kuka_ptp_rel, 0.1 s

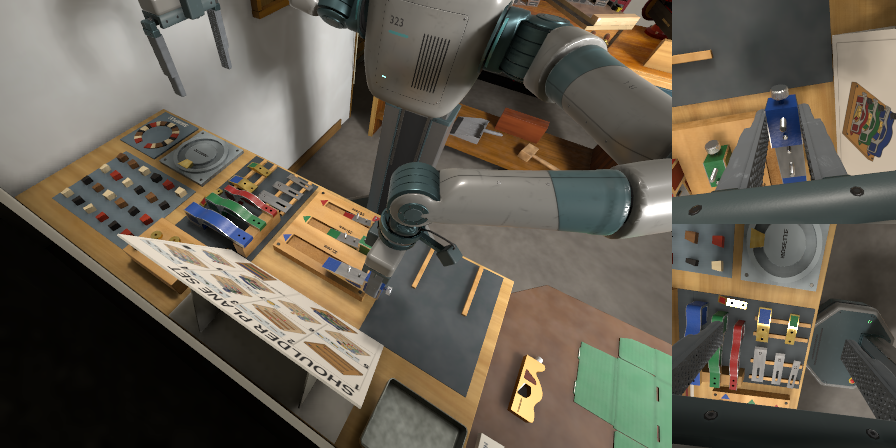R joints 131 67 -108 121 -66 99 -35, 449 -371 287, 0 0 -100, -100 1 0, 128. L joints 98 37 -105 109 -91 75 -19, 595 164 80, 9 -3 -100, 100 -1 9, 32. Torso joints 730. Base. Camera 870 211 649, -51 -28 -81, -51 86 3

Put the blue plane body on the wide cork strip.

L: PTP_REL {A1 -0.08, A2 -1.44, A3 0.05, A4 0.15, A5 -0.16, A6 -0.02, A7 1.62}
L: GRIP(21.6)
